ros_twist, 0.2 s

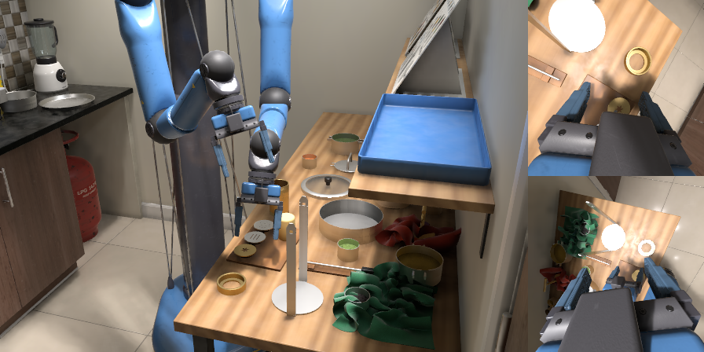R 506 -140 305, 41 7 -91, -36 -90 -24, 94. L 467 -101 98, 29 -32 -90, -51 -85 14, 85. Base. Camera 1414 -647 740, -78 47 -41, 53 85 -2

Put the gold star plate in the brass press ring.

right_twist: {linear: {x: -0.036, y: 0.013, z: -0.088}, angular: {x: -0.05, y: 0.17, z: 0.00}}
right_gripper: {position: 0.076}
left_twist: {linear: {x: -0.105, y: 0.249, z: 0.067}, angular: {x: 0.13, y: 0.51, z: 0.85}}
left_gripper: {position: 0.085}
cmd_vel: {linear: {x: 0.000, y: 0.000}, angular: {z: 0.00}}
